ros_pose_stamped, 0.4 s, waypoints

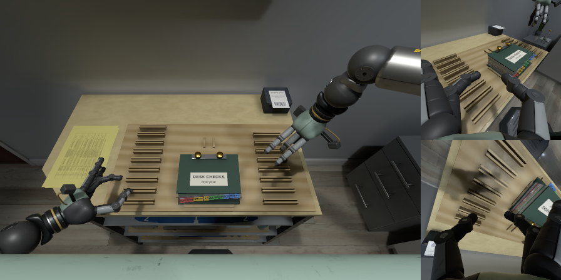R 489 -264 178, 0 21 -98, -61 78 17, 50, tips 0 -34 145, 23 103 129, 0 33 147, -23 103 129. L 348 262 172, 66 -69 -30, -72 -69 0, 38, tips 0 29 144, 23 -101 130, 0 -27 147, -23 -102 129. Base. Head 0 55. Camera 126 1 725, 57 0 -82, 0 -100 0
right_pose: {position: {x: 0.4892, y: -0.2640, z: 0.1785}, orientation: {x: -0.319, y: 0.942, z: 0.100, w: 0.034}}
right_gripper: {position: 0.0495}
right_thumb: {thumb_x: 0.0000, thumb_y: -0.0345, thumb_z: 0.1448}
right_index: {index_x: 0.0230, index_y: 0.1028, index_z: 0.1290}
right_middle: {middle_x: 0.0000, middle_y: 0.0327, middle_z: 0.1466}
right_ring: {ring_x: -0.0230, ring_y: 0.1029, ring_z: 0.1286}
left_pose: {position: {x: 0.3479, y: 0.2623, z: 0.1722}, orientation: {x: 0.741, y: -0.316, z: 0.545, w: 0.233}}
left_gripper: {position: 0.0377}
left_thumb: {thumb_x: 0.0000, thumb_y: 0.0288, thumb_z: 0.1444}
left_index: {index_x: 0.0230, index_y: -0.1014, index_z: 0.1304}
left_middle: {middle_x: 0.0000, middle_y: -0.0266, middle_z: 0.1468}
left_ring: {ring_x: -0.0230, ring_y: -0.1025, ring_z: 0.1293}
base: {forward: 0.0000, left: 0.0000, turn_left: 0.000}
head: {pan: 0.001, tilt: 0.959}

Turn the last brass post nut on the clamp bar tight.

finished: true
